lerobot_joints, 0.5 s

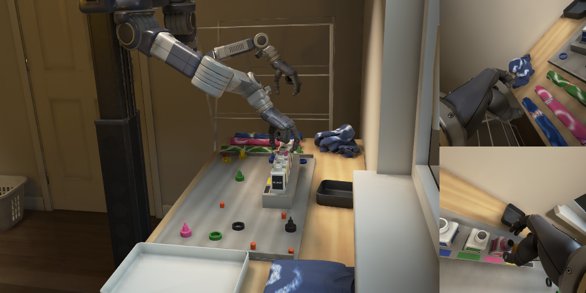R joints 22 66 -110 91 26 -77 102, 495 -59 148, 0 1 -100, 97 -26 0, 51, tips 15 14 124, 24 80 125, 6 80 125, -10 40 66, -21 39 59. L joints 89 49 -72 91 63 -70 -26, 461 425 229, 0 0 -100, -97 26 0, 60, tips 15 -9 124, 24 -84 125, 7 -84 125, -10 -40 66, -22 -39 60. Torso joints 734. Base. Camera 652 -1601 674, -22 92 -32, 97 22 -5
{"right_j1.pos": 22.0, "right_j2.pos": 66.1, "right_j3.pos": -109.6, "right_j4.pos": 90.6, "right_j5.pos": 26.4, "right_j6.pos": -76.8, "right_j7.pos": 102.4, "right_grip.pos": 53, "right_thumb_x.pos": 14.9, "right_thumb_y.pos": 14.4, "right_thumb_z.pos": 124.4, "right_index_x.pos": 24.2, "right_index_y.pos": 79.9, "right_index_z.pos": 125.2, "right_middle_x.pos": 6.1, "right_middle_y.pos": 80.0, "right_middle_z.pos": 125.1, "right_ring_x.pos": -9.8, "right_ring_y.pos": 40.0, "right_ring_z.pos": 65.5, "right_little_x.pos": -21.2, "right_little_y.pos": 38.6, "right_little_z.pos": 58.6, "left_j1.pos": 88.5, "left_j2.pos": 48.7, "left_j3.pos": -72.0, "left_j4.pos": 90.7, "left_j5.pos": 63.3, "left_j6.pos": -70.2, "left_j7.pos": -26.0, "left_grip.pos": 62, "left_thumb_x.pos": 15.0, "left_thumb_y.pos": -9.3, "left_thumb_z.pos": 124.5, "left_index_x.pos": 23.8, "left_index_y.pos": -84.1, "left_index_z.pos": 125.4, "left_middle_x.pos": 6.6, "left_middle_y.pos": -84.1, "left_middle_z.pos": 125.3, "left_ring_x.pos": -9.9, "left_ring_y.pos": -40.0, "left_ring_z.pos": 66.0, "left_little_x.pos": -21.6, "left_little_y.pos": -39.4, "left_little_z.pos": 60.0, "t1.pos": 733.8, "forward.pos": 0.0, "left.pos": 0.0, "turn_left.pos": 0.0}

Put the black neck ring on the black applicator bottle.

{"right_j1.pos": 33.4, "right_j2.pos": 69.0, "right_j3.pos": -109.2, "right_j4.pos": 102.2, "right_j5.pos": 29.0, "right_j6.pos": -87.9, "right_j7.pos": 109.4, "right_grip.pos": 53, "right_thumb_x.pos": 15.1, "right_thumb_y.pos": 13.9, "right_thumb_z.pos": 124.9, "right_index_x.pos": 24.1, "right_index_y.pos": 80.0, "right_index_z.pos": 125.1, "right_middle_x.pos": 5.8, "right_middle_y.pos": 80.0, "right_middle_z.pos": 125.0, "right_ring_x.pos": -9.8, "right_ring_y.pos": 40.4, "right_ring_z.pos": 65.6, "right_little_x.pos": -21.2, "right_little_y.pos": 39.4, "right_little_z.pos": 59.2, "left_j1.pos": 88.5, "left_j2.pos": 48.7, "left_j3.pos": -72.0, "left_j4.pos": 90.7, "left_j5.pos": 63.3, "left_j6.pos": -70.2, "left_j7.pos": -26.0, "left_grip.pos": 63, "left_thumb_x.pos": 15.2, "left_thumb_y.pos": -9.0, "left_thumb_z.pos": 124.5, "left_index_x.pos": 23.8, "left_index_y.pos": -84.3, "left_index_z.pos": 125.4, "left_middle_x.pos": 6.8, "left_middle_y.pos": -84.2, "left_middle_z.pos": 125.4, "left_ring_x.pos": -10.0, "left_ring_y.pos": -40.0, "left_ring_z.pos": 66.0, "left_little_x.pos": -21.4, "left_little_y.pos": -39.4, "left_little_z.pos": 60.1, "t1.pos": 733.7, "forward.pos": 0.0, "left.pos": 0.0, "turn_left.pos": 0.0}
